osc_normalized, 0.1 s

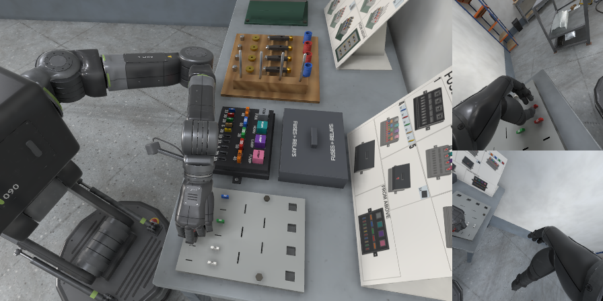R 396 -185 322, 0 0 -100, 100 0 0, 96, tips 15 -12 123, 21 106 124, 4 106 125, -13 107 122, -28 104 102. L 456 82 31, 2 -7 -100, -26 96 -7, 13, tips 15 -33 124, 23 -61 125, 6 -61 125, -10 -40 66, -22 -39 60. Base. Camera 663 -86 655, -30 51 -81, 90 43 -6

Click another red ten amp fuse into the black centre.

[0.000, 0.000, 0.000, 0.000, 0.000, 0.000, -1.00, 0.000, 0.000, 0.000, 0.000, 0.000, 0.000, 0.000, 0.000, 0.000, 0.000, 0.000, 0.000, 0.000, 0.000, 0.000, 0.000, 0.001, -0.025, 0.000, 0.000, 0.000, 0.73, 0.000, 0.000, 0.000, 0.000, 0.006, 0.000, 0.000, 0.000, 0.000, 0.000, 0.000, 0.000, 0.000, 0.000, 0.000, 0.000, 0.000, 0.000]
